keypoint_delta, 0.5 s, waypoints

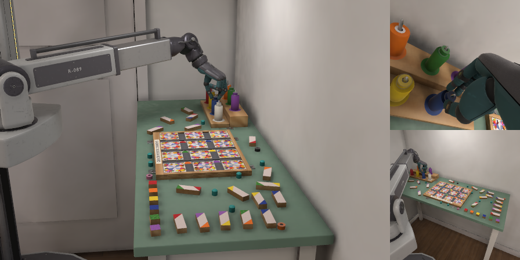R 82 465 1703, 0 100 0, 99 0 -17, 14, tips 15 32 122, 24 61 123, 6 62 123, -8 30 74, -18 32 66. Base. Camera 557, 0 34 94, 100 0 0

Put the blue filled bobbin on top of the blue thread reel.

R500502500505500499496501501t500501500i500498500m500499500r500500499l500500500 B500500500
